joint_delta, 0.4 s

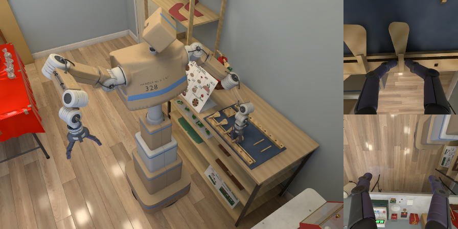R joints -6 131 1 104 -72 38 23, 287 -522 465, 0 0 -100, 0 100 0, 126, tips 0 -74 146, 0 74 147. L joints 50 37 -72 45 -62 -16 -92, 395 420 45, 0 0 -100, 100 -1 0, 16, tips 0 17 146, 0 -16 147. Torso joints 687. Base. Camera 1076 -545 1417, -59 37 -72, 52 85 2

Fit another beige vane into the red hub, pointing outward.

Ri500500500 L500501500501501500500484t500494500i500508500 B500500500
